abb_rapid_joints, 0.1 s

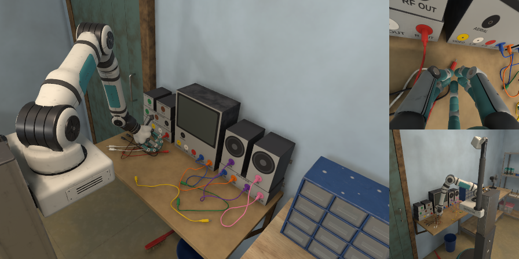R joints -38 60 106 86 -40 88, 569 192 53, 57 -37 -73, -71 -67 -21, 15, tips 0 -15 146, 15 -5 147, 9 12 147, -9 12 147, -15 -5 147. Torso joints 894. Base. Camera -96 -623 853, 63 55 -55, 69 -72 7
MoveAbsJ [-38.0,60.4,105.7,86.4,-40.4,87.7], vmax, fine, tool0;
g_MoveTo 14.7;
Set_thumb [0.0,-15.2,146.5];
Set_index [14.6,-5.0,146.8];
Set_middle [9.2,12.3,146.8];
Set_ring [-9.2,12.5,146.5];
Set_little [-14.7,-5.0,146.6];
Set_torso [893.5];
Set_base [0.0,0.0,0.0];

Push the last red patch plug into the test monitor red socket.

MoveAbsJ [-36.3,61.3,104.2,85.4,-40.0,87.0], vmax, fine, tool0;
g_MoveTo 14.8;
Set_thumb [0.0,-15.7,147.3];
Set_index [14.9,-5.1,147.0];
Set_middle [9.5,12.5,146.9];
Set_ring [-8.8,12.5,147.1];
Set_little [-15.1,-5.1,146.7];
